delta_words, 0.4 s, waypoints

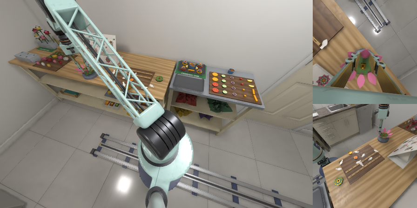R -690 619 867, 0 100 0, -91 0 -42, 37. Base. Camera 745, 0 81 58, 100 0 0

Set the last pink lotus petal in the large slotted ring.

R down 9 away 1 ccw 1 close 37 B500500500
